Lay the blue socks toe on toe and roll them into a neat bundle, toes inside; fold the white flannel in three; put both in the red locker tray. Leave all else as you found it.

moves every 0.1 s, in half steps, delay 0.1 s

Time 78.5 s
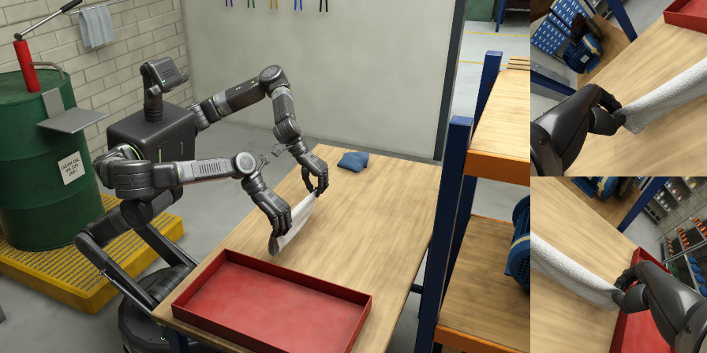C530 R496714531500600500585500447003t517543621i520563626m504560625r487555622l472557609e404653509 L527715581500600500415500553000t518456622i520438627m504444625r487449621l472448609e499649672

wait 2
R499494502 L500494500
R500472509500506500500 L505470498500506500500
R499450520500512500500 L513450497500512500500
R501452534500522500500 L523454498500522500500m501508496
R502470546500530500500 L535472497500530500500
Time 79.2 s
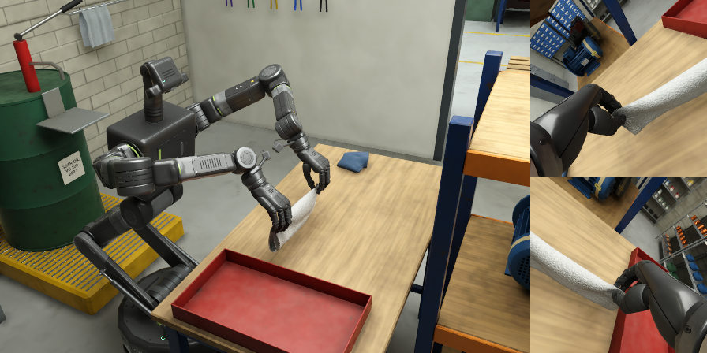C530 R496708534500600500582500442003t516543622i520563626m504560625r487555622l472557609e406649512 L529708580500600500418500557000t518456622i520438627m504444625r487449621l472448609e498648673

R504488551500534500500 L542488496500534500500
R503492553500536500500 L543492495498536499500
R501492552499536502500 L538492495498536499500e509524496
R501492552500536500500 L538490495498536499500
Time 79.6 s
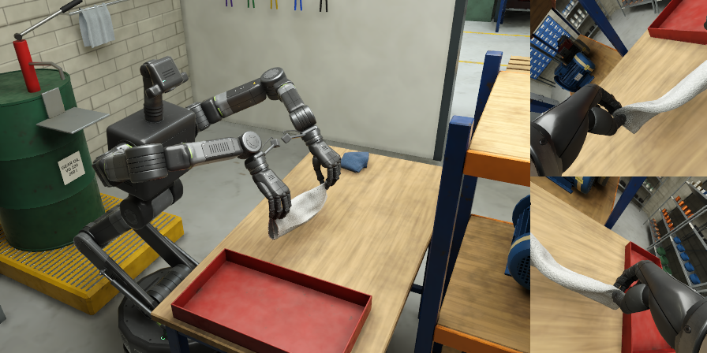C530 R497706544500600500565500424003t516543622i520563626m504560625r487555622l472557609e416645521 L538706579499600500434500576000t518456622i520438627m504445625r487449621l472448609e500653674

R501492552500534500500 L539490493501536498500
R502494550500534500500 L539494493501536498500m500508496
R502492550500536500500 L539494493501536498500
R502492550500536500500 L539492493500536500500t500476488
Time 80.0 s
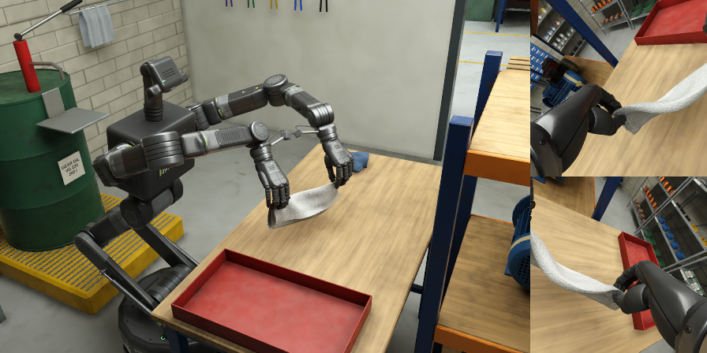C530 R498705555500600500544500410003t515543622i520563626m504560625r487556622l472557609e425643532 L546705578500600500456500590000t519456622i520438627m504445625r487449621l472448609e502660669

R502492550500534500500r501499499l500499500 L538492495500536500500
R501494547500532500500 L534492495501534498500i500523491
R498496530500520500500e521498539 L520496496501522498500
R497498510500508500500r500499500 L506496496
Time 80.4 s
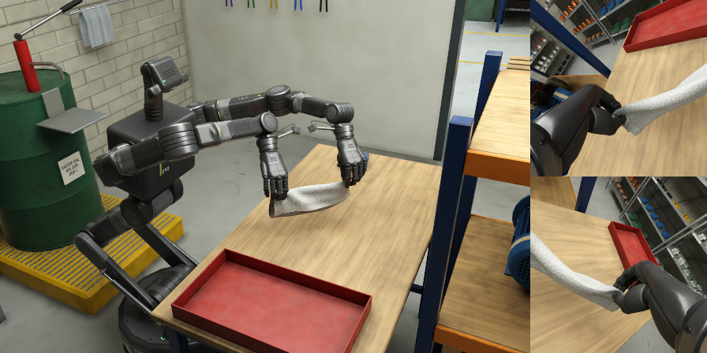C530 R499704565500600500522500402003t515543621i521563626m504560625r488555622l472556609e431643542 L554704577499600500478500598000t518455622i519438627m503445625r487449621l472448609e502665659

R496496498 L498496499
hold
hold
hold
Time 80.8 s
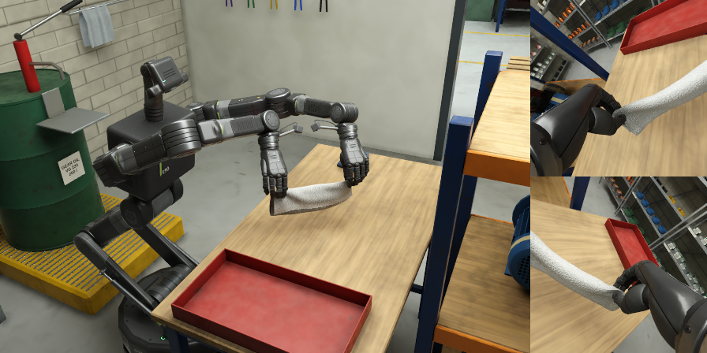C530 R499703565500600500520500402003t515543622i521563626m504560625r488555622l472556609e431642543 L555704576500600501480499598000t518455622i518438627m503445625r487449621l472448609e502665658

hold
R497498496
R497496496 L496496498
hold
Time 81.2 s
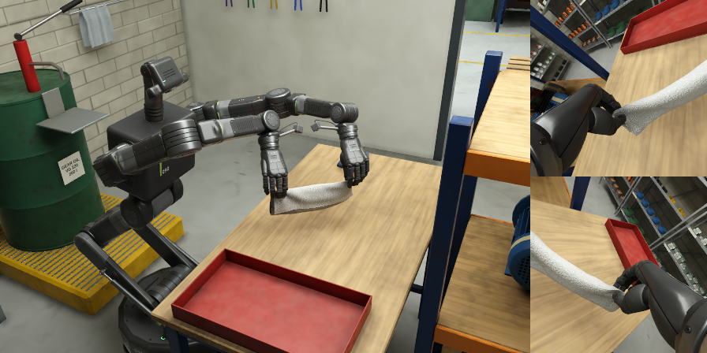C530 R499703565500600500520500402003t515543622i521563626m504560625r488555622l472556609e431642542 L555704577500600501480499598000t518455622i518438627m503445625r487449621l472448609e502665658

hold
hold
hold
hold
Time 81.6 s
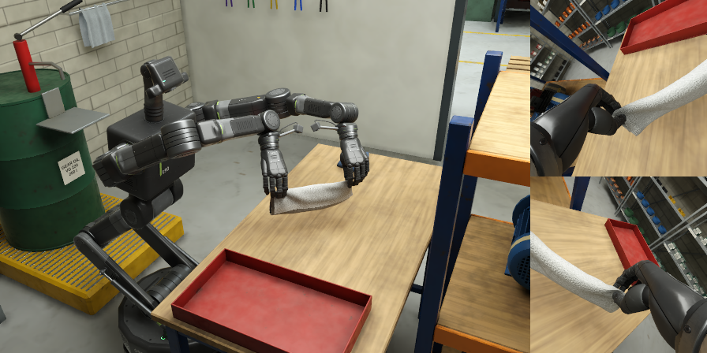C530 R499703565500600500520500402003t515543622i521563626m504560625r488555622l472556609e431642542 L555703576500600501480499598000t518455622i518438627m503445625r487449621l472448609e502665658

B501500498
B503500490
B507500478
B512500465
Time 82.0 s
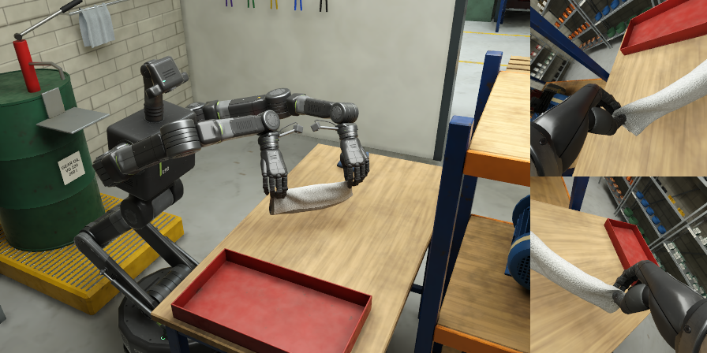C530 R498703563500600500518500402003t515543622i521563626m504560625r488555622l472556609e430642540 L554703573500600500482500598000t518455622i518438627m503445625r487449621l472448609e504665654

L497498496500500500500 B516500454
B518499444
B521499435
B523498429
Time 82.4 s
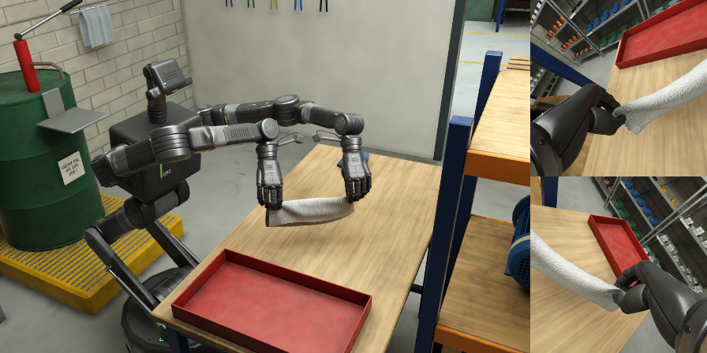C530 R493703542500600500504500400003t515543622i521563626m504560625r488555622l472556609e421642530 L550704545499600500496500600000t518455622i518438627m503446625r487449621l472448609e513665630

B525498424
B526498422
B526499422
B525499424
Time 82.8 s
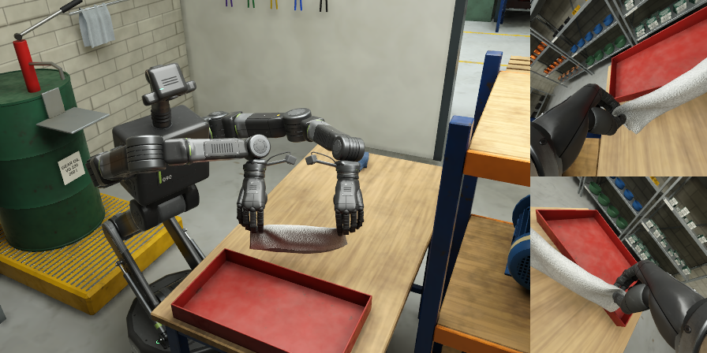C530 R479703513500600500481500402003t514543622i521563626m504560626r488555622l472556609e405642517 L535703503500600500519500598000t519455622i518438627m503446625r487449621l472448609e517665594

B523498428
B522498433
B519499441
R497498501 L496498503 B516500450
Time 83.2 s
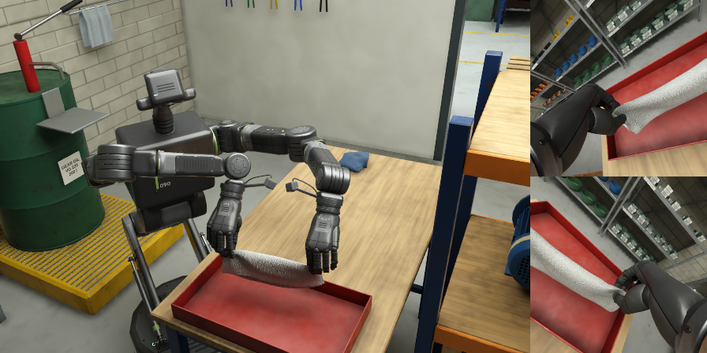C530 R460703490500600500461500408003t514543622i521562626m504560626r488555622l472556609e389642509 L512703468500600501538500592000t519455622i518438627m503446625r487449621l472448609e515665562

Rt505522489 B513500461
Ri499481493 B509500473
B505500485
hold
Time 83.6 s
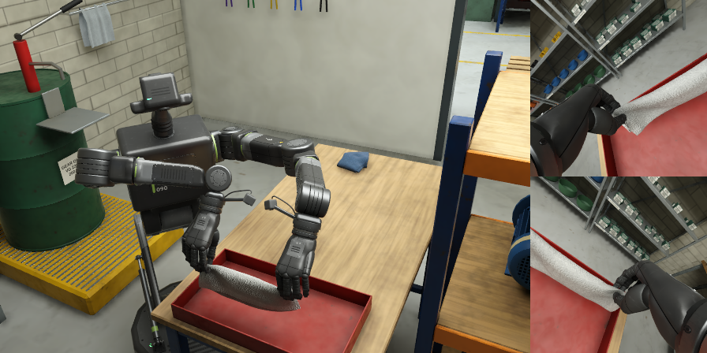C530 R449703480500600500452500412003t514543622i520562626m504560626r488555622l472556609e382642507 L499704453500600501548499588000t519455622i518438627m503446625r487449621l472448609e512665549

Ri500481493m500490496
hold
hold
Rr500498500
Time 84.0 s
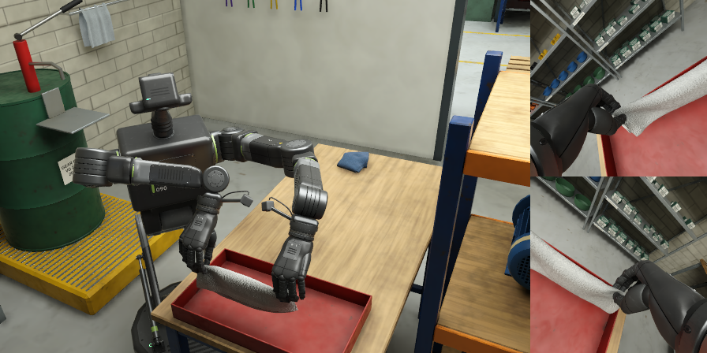C530 R449703480500600500452500412003t514543622i521562626m504560626r488555622l472556609e382642507 L499703453500600500548500588000t519455622i518438627m503446625r487449621l472448609e512665549

hold
hold
Rr500499499
hold
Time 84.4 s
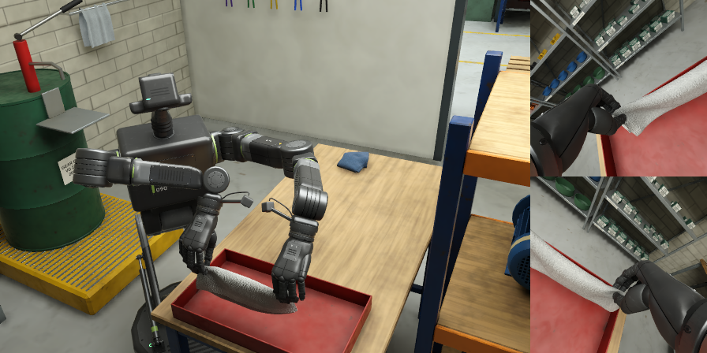C530 R449703480500600500452500412003t514543622i521562626m504560626r487555622l472556609e382642507 L498704452500600500548500588000t519455622i518438627m503446625r487449621l472448609e512665549

hold
hold
hold
hold
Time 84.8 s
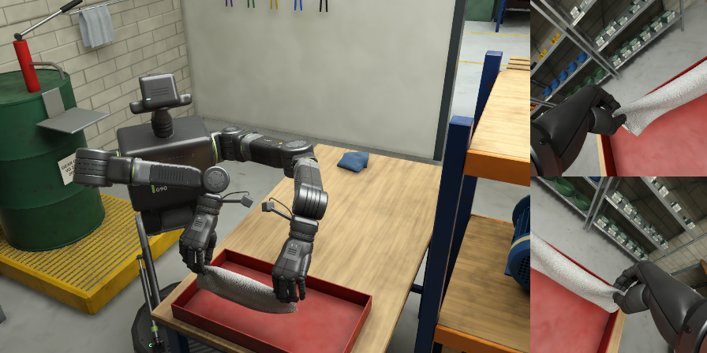C530 R449703480500600500452500412003t514543622i521562626m504560626r487555622l472556609e382642507 L498703452500600500548500588000t519455622i518438627m503446625r487449621l472448609e512665549

hold
R495532497491500504500 L490532497491500504500
R491566496482502509500 L484564496482502509500
R493584496479502512500e530554486 L486584497479502512500
R496578503476500513500 L489576504476502513500
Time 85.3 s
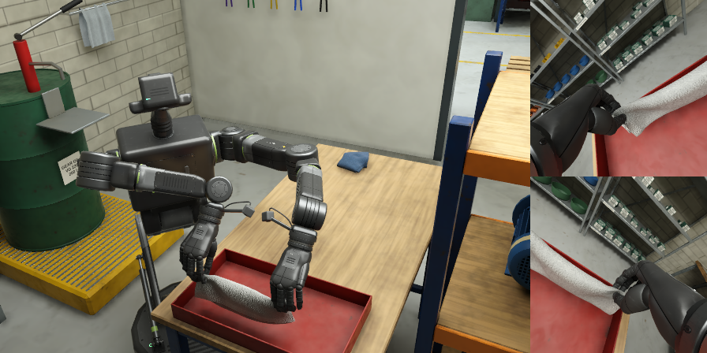C530 R447714479495599490451489413003t514543622i521562626m504560626r487555622l472556609e386648506 L496714451495599491549511587000t519455622i518438627m503446625r487449621l472448609e518673553

R505564521475500514500e543576490 L502564523473502513500
R517548542472500515500e554580500 L517548542472500515500
R525538553475502514500e558580509 L526536551474500516500t500477488r500501500
R526532551477500511500e559562521 L524532550478500513500
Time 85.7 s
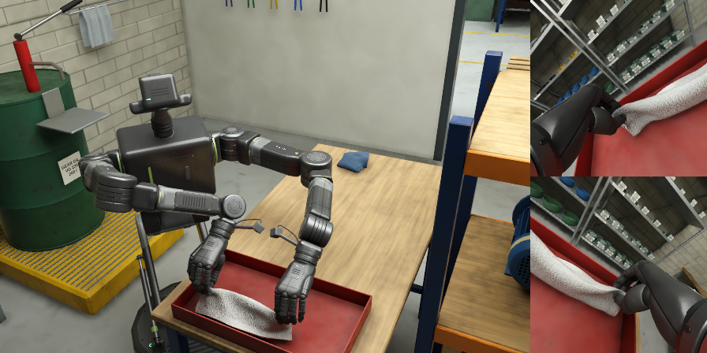C530 R450725484484595473453469417003t514544621i521562626m504561626r487555622l472556609e396662506 L499726457485595473547531583000t519455622i518438627m503446625r487450622l472448609e529685566

R522534545482500509500e555540528 L522534546482500509500
R519532538487500507500e553522533 L518532540487500507500
R515530532493502505500e543516530 L514530534493500505500
R511526528t504519492i499482494e530518521 L511524528
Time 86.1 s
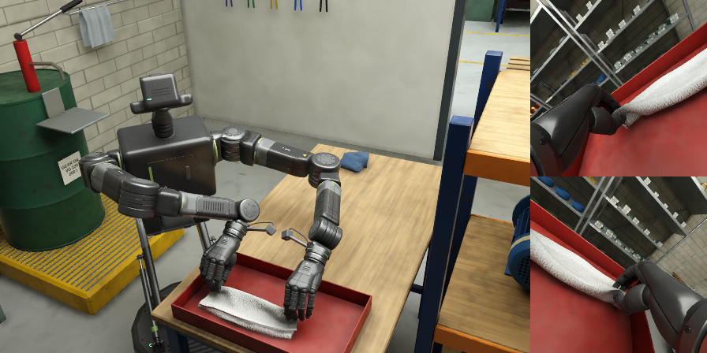C530 R455732492479591464455458421003t514544621i521563626m504561626r487555622l472556609e407669511 L503733465479591463545542579000t519455622i518438627m503446625r487450621l472448609e535693577

R506516519501500498500t503514495i499485495m501492497 L506516519501500498500t499484493i502519494m501505498r500498500l500498500
R502506510504500496500t503512496i499486496 L502506510504500497500t497498499i502511496m501500499r500494500l500495500
R500500504506500496500t502507497i499488496m500494497r500501500l500501500 L500500504506500496500t496510502i502503498m501495500r500490500l500493500
R500500504506500496500t501497501i499494498m500497498r500504500l500504500 L500498504506500496500t494509502i501505498m500497500r500493500l500494500
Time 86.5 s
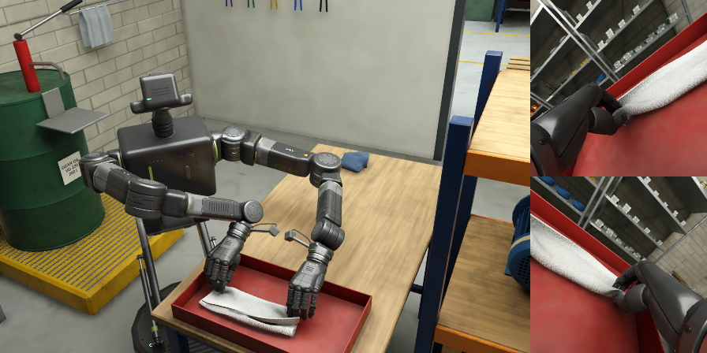C530 R456735495480592466454460420004t514543622i521563627m504561626r487555622l472556609e408670512 L504735468481592465545540580003t520459623i520438626m504443625r487445621l472443609e535693579

R501500507505500498500t501489502i500500499m500502499r500508500l500508500e497510496 L500498504506500496500t494513502i501500499m500492501r500492500l500493500
R501498507505500498500i500499499m500501499r500505500l500506500e496510496 L501498507506500496500t496508500i501500499m500495500r500497500
R499498506504500496500t500488501i500505499m500506499r500507500l500507500e496508496 L501498507506500496500t498510500i500494499m500493500r500494500l500492500
R500498504504500496500t500495501i500502500m500502500r500502500l501503500e496506496 L501498507506500496500t500501500i500498500m500499500r500498500l500497500
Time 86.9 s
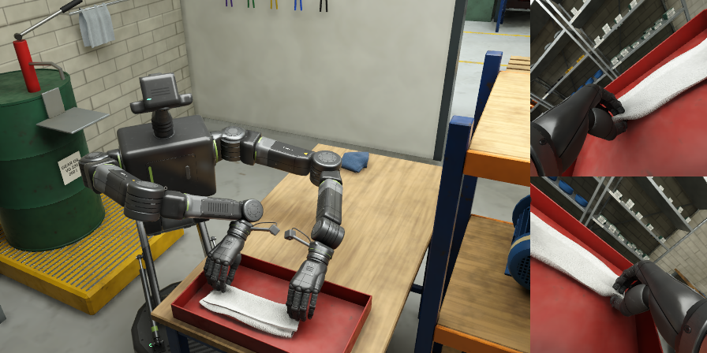C530 R457735496482593469454464419017t515531624i521562625m504562625r487563622l472564609e407671511 L505735469483594469546535582019t514472624i521438625m504436625r487437621l472435609e535691579

R501500507506500496500t500494500i500506500m500506500r500506500l501507500 L499498506t501504500i500493501m500495500r500493500l501494500
R502500505506500496500t500498500i500503501m500503501r500503500l500504500 L499498506504500497500t502501500i500496501m500497500r500496500l501497500
R500498504504500496500t500495500i500506500m500506500r500507500l500507500 L502498505506500496500t501505500i500493500m500494500r500493500l500493500
R499498506504500497500t500498500i500502500m500502500r500502500l500502500 L499498506506500496500t500501500i500498500m500499500r500499500l500498500
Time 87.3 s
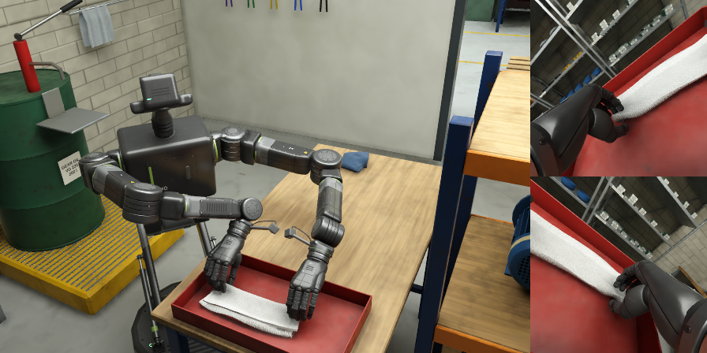C530 R458736497485595473453469417028t515526624i521568626m504568625r487568622l472571610e406672510 L506736470485595472547532583028t515475625i521432626m504431625r487431621l473429609e536690578

R499498506505500498500t500494500i500506500m500506500r500506500l500506500e497510496 L499498506506500496500t500506500i500494500m500495500r500494500l500494500
R502498505506500496500 L499496506506500496500e499488497
Rt500495500 Le499490497
R498496504t500496500 L498494504
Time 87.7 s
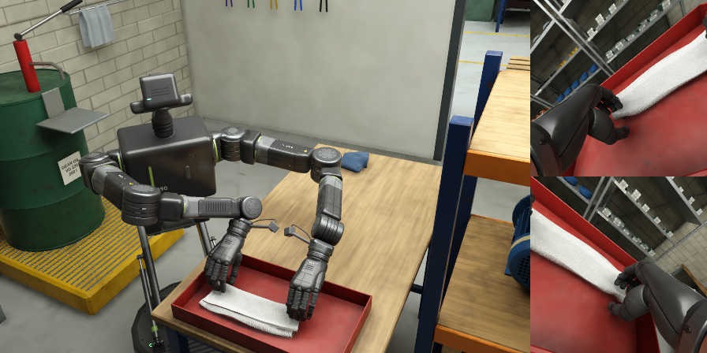C530 R458736498487596476452473416038t515520624i521574626m504574625r487574622l472576610e405673509 L506736471487596476547527584039t515480624i521426626m504426625r487425621l473424609e535687578

R501482512504500497500t500498500 L504482511504500497500
R507464517509500496500 L507462517509500496500
R507444517513500493500 L507442517513500493500
R503432513515500492500 L503430513513500491500
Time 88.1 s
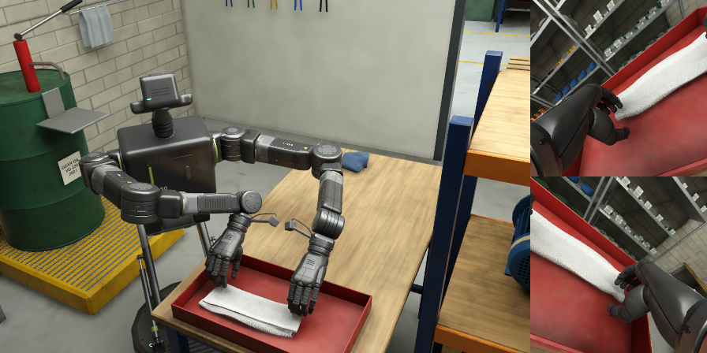C530 R460730501489598481452478415040t515519624i521574626m504574625r487574622l472577610e404670509 L508730473489598481548522585040t515481624i521426626m504426625r487425621l473423609e536683579

R500422509515500492500t500501500e481450497 L501422507513500491500e493450483
R498420504513500491500e480446499 L498420504515502492500e487448476
R499416502513500491500e478448500 L498416504515502492500
R499422502514500494500e483456503 L498422504513500491500
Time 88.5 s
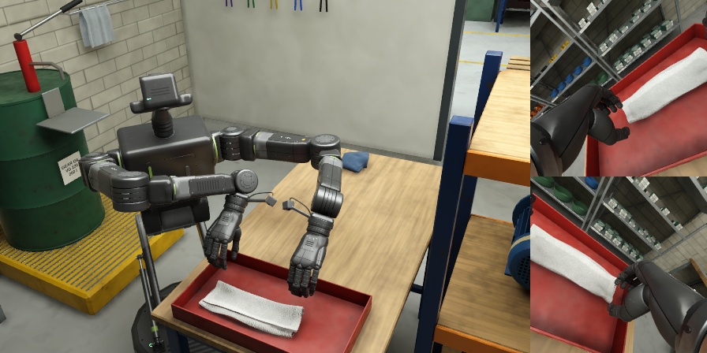C530 R460714502496600491451490414040t515519624i521574626m504574625r487574622l472577610e399659508 L509714475495600492549510586040t515481624i521426626m504426625r487425621l473423609e534673575

R498450504509500496500 L496448503
R498480504 L497480501504500497500
hold
hold
